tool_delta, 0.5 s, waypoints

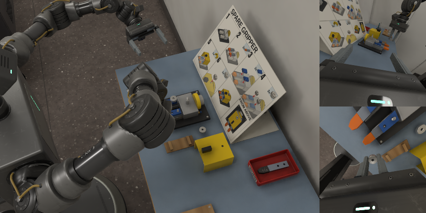R -65 1106 654, 0 100 0, 99 0 -16, 24. L -82 1068 985, 51 12 -85, -85 -5 -52, 110. Base. Camera 1190, -4 84 55, 100 5 0

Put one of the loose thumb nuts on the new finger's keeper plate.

R563554486500500378476 L500499500 B500500500
